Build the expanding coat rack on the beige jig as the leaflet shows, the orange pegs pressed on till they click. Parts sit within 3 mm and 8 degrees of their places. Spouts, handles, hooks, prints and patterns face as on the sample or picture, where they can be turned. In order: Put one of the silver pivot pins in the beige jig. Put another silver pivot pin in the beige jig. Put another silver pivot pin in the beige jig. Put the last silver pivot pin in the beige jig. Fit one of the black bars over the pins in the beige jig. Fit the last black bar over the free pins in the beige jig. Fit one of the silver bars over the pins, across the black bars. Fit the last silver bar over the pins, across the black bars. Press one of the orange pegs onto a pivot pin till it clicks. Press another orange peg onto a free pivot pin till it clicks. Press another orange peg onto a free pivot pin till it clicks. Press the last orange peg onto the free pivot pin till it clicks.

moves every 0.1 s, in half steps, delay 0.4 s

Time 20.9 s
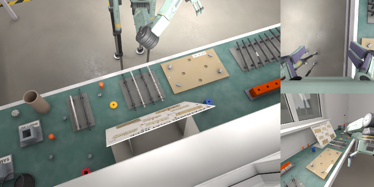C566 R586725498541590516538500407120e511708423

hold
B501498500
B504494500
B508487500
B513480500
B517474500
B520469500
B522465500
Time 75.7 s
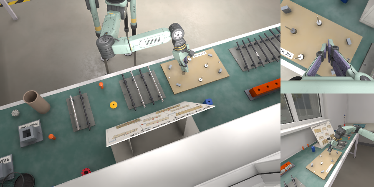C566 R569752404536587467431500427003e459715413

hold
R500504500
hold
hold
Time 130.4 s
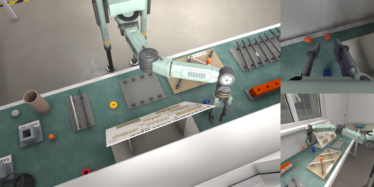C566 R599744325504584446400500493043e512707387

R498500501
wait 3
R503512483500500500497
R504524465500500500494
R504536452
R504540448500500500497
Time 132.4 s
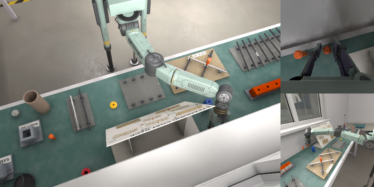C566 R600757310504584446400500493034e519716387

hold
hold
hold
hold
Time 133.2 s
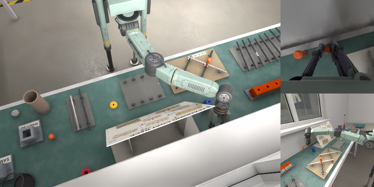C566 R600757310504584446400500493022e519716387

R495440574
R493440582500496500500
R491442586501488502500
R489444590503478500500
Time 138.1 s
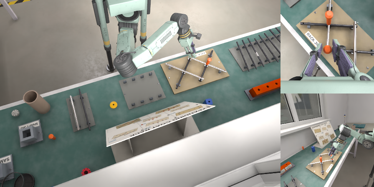C566 R581747428549585480462500408037e484710382

R500476500
R501452494500502500503
R509444466499508498500
R520452433499514498500e495492504
R528466410499518498500
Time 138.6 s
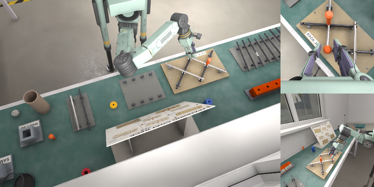C566 R581745428549585480461500408037e484709382

R533482401499520498500
R533492396497520500500
R533496393497520500500
R535496392496520498500
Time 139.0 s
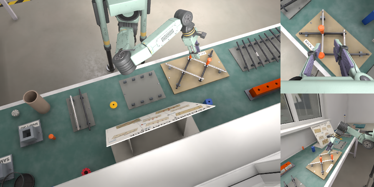C566 R585735416547585475453500412040e483706383

R536498394498520497500
R534500395498520497500e520508497
R533500393496520498500e525510497
R533500391496520498500
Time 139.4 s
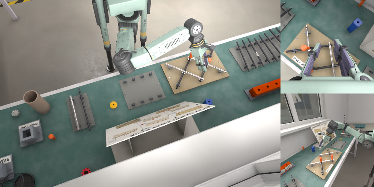C566 R592734393543584468441500420040e484706383

R533502393496518498500
R533502393498518497500
R535502392498520497500
R536506394496520498500
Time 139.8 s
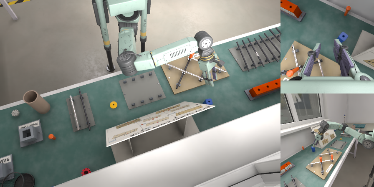C566 R599733370539584461430500429040e489708383

R535508397496520498503
R533516401496518498500
R529524411496512498500
R520532443496506498500
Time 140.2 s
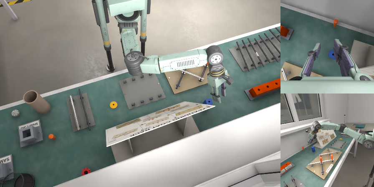C566 R606734347534583455420500440040e499708384

R511534472
R504528492
R502520499499500498500
R501510502
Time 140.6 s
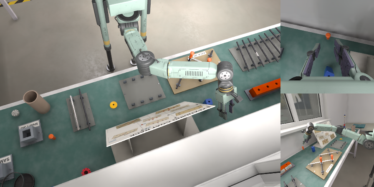C566 R612739329529582452415500448043e511712385

R501504502
hold
hold
R509510486500500500497
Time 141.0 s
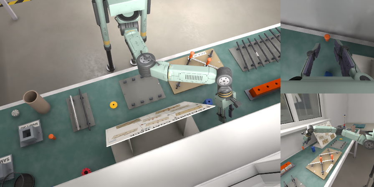C566 R612744328530582451415500448043e510714385

R520522470
R527536460500500500494
R528540454500500500496
R525538457
R523536463
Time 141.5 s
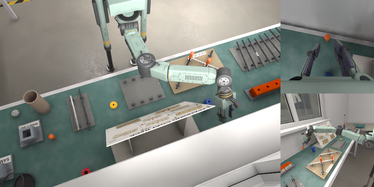C566 R614745326530582451415500448041e513715385

R512530479
R504520492
R500510500
R500504500
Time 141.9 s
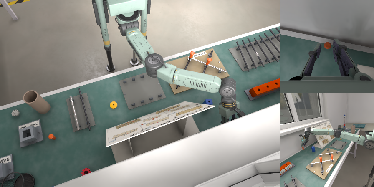C566 R619753317530582452415500448035e524720389

hold
R500500500500500500464
hold
hold
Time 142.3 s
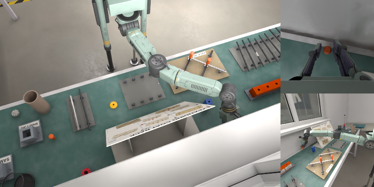C566 R620757315530582451415500448035e524722388

hold
hold
hold
hold
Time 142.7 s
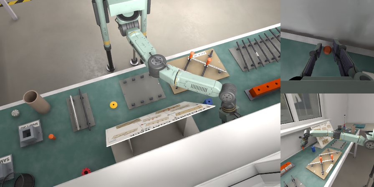C566 R620757315530582451415500448026e524722388

hold
hold
hold
R496482508
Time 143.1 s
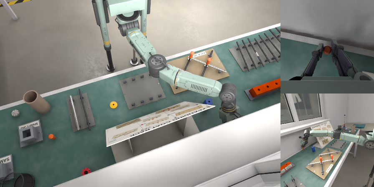C566 R620757315530582451415500448023e524722388

R490462520
R475448541
R461444559
R456444568500498500500
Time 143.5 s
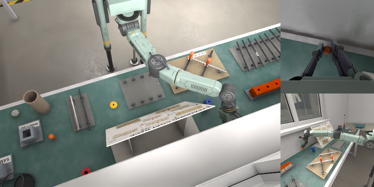C566 R620757315530582451415500448022e523721388

R456442572501494502500
R457444579501488502500e436474490
R459450583503484500500
R463456587501480502500
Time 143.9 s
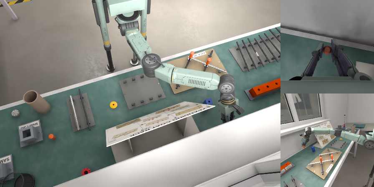C566 R615746325530581450415500448022e511714385

R466462592502480503500
R471472596501480502500
R473480597501480502500
R477488599501480502500
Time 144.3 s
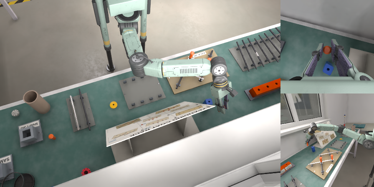C566 R605734342535581453420500440022e496709383

R481496601501480502500
R482506603501480502500
R483514602503480500500
R485530588503486500500e491516494
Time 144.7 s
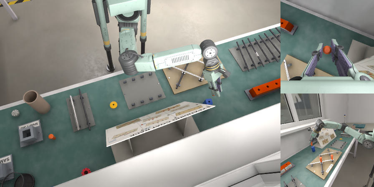C566 R599728363541581458430499429022e487706383

R490544570501492502500
R494546542501496502500
R497538517
R500528503
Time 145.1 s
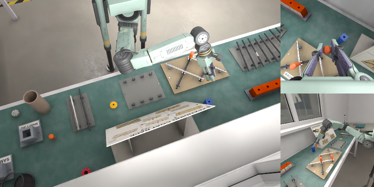C566 R595730385546581464441498420022e483706383

R500520500
R500510500
hold
hold
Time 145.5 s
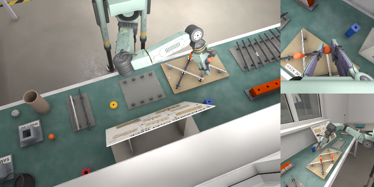C566 R594739392546582466443498418022e483709382

R502510499501500502500
R502520499504500502500
R502524499
R502522499
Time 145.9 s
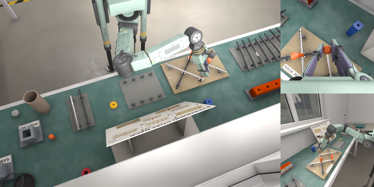C566 R594741392546582466443498418022e483710382

R502520499
R502526499
R500532497
R500534497
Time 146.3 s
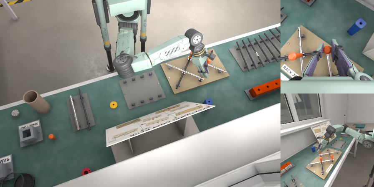C566 R594745392546583467443499418022e483712381

R502534496
hold
hold
R500514500
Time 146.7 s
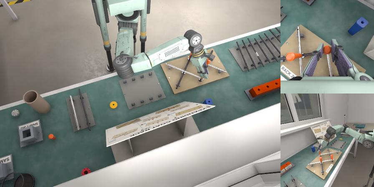C566 R594746392547582467443499418022e482713381

R497504500502500503514
hold
R500502500
hold
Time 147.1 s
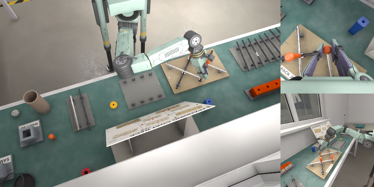C566 R594747392547582467443499418022e483713381

hold
hold
R500476500
R495452496
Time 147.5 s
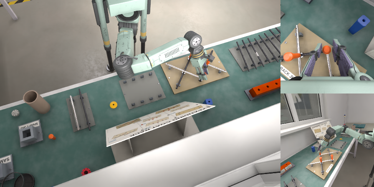C566 R594747392546583468443500418037e483713381

R468444487498508501503
R437450472500516500503
R415464463500522500500
R406480457500522500500e421502511
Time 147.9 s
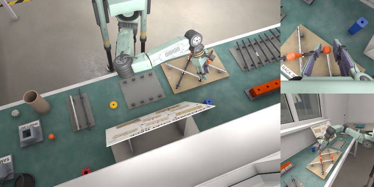C566 R594742392546583468443500418037e483711382

R401490457501522502500e415512513
R401496457501522502500
R397498455500524500500
R401500457500522500500
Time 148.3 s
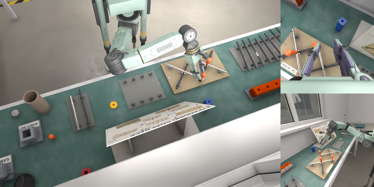C566 R577734385541583461432499427040e468708384

R401502457501522502500
R399502458501522502500
R399500458501520502500
R397500455501522502500e430528537
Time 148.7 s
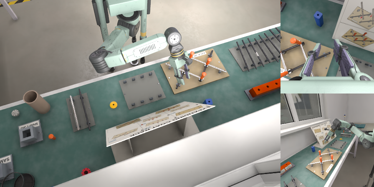C566 R555733375534583455421500439040e449711389

R402500455500522500500
R399500455500522500500
R402500458501520502500
R399500458501522502500
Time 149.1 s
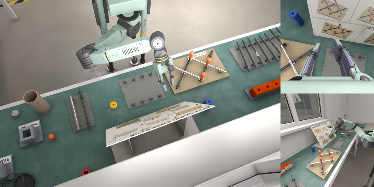C566 R533733366527583452412500452040e433716397

R399500458500522500500
R398500456498522501500
R401500457500522503500
R401500457501522502500
